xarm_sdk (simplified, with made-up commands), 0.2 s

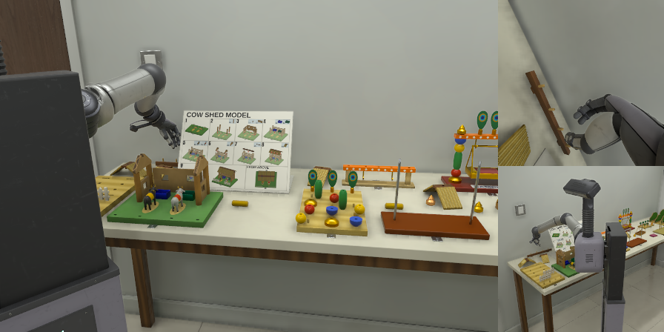R 449 -613 885, -33 -25 -91, 61 -79 -1, 24, tips 13 21 104, 20 57 105, 5 58 105, -8 34 55. Base. Camera -924 117 1296, 74 -59 -32, -63 -77 -3
arm.set_servo_cartesian([448.6, -612.7, 884.7, -179.6, 24.1, 38.1])
arm.set_gripper_position(250)
arm.move_thumb(12.5, 21.2, 104.2)
arm.move_index(19.6, 57.4, 105.0)
arm.move_middle(5.4, 57.6, 105.0)
arm.move_ring(-8.1, 34.1, 55.4)
base.move(0.0, 0.0, 0.0)

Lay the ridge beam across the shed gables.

arm.set_servo_cartesian([451.8, -641.8, 851.4, -180.3, 24.0, 36.2])
arm.set_gripper_position(249)
arm.move_thumb(12.7, 20.9, 104.0)
arm.move_index(18.8, 56.7, 104.8)
arm.move_middle(4.5, 57.8, 105.1)
arm.move_ring(-8.1, 34.2, 54.9)
base.move(0.0, -0.2, 0.0)
